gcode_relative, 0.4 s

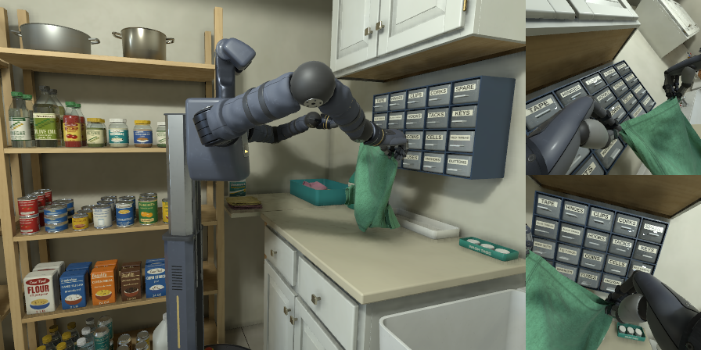R 632 -11 1223, 34 60 -72, 82 19 54, 0, tips 15 39 126, 23 51 126, 4 50 126, -12 47 122, -28 49 109. L 566 192 1285, 63 -30 -72, -67 26 -70, 0, tips 12 -44 123, 21 -49 125, 4 -51 126, -13 -47 122, -28 -49 109. Base. Camera 288 -1078 1286, -9 99 -13, 100 10 1

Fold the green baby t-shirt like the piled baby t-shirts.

T1 G91 G1 X12.4 Y-0.1 Z12.0 A-2.2 B-3.4 C-1.7 S0.0
T2 G91 G1 X13.9 Y5.1 Z-4.1 A-1.3 B0.2 C8.8 S0.0
